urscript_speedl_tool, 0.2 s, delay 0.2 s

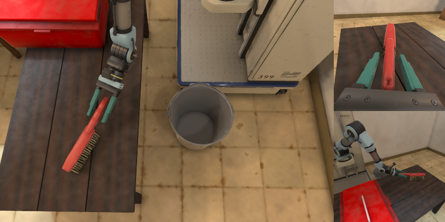R -247 866 297, -40 38 -84, -90 1 43, 48. Camera 1325, -1 94 34, 100 1 0

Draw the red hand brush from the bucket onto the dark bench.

speedl(in_tool([0.139, 0.000, -0.138, 0.00, 0.00, 0.00]), a=5)
rq_move(103)
